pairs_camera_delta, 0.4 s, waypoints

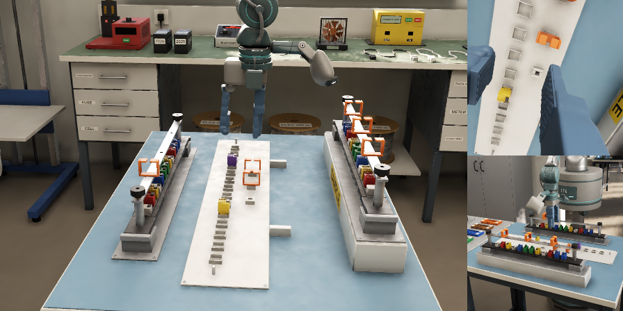R 40 -51 1094, -1 93 37, 100 3 -5, 49. Base. Camera 504, 1 -93 -38

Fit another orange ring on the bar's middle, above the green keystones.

position x=+22 y=+66 z=+44 rotation rx=+0.3 ry=+0.3 rz=-0.5 | base forward=+0 left=+0 turn_left=+0.0
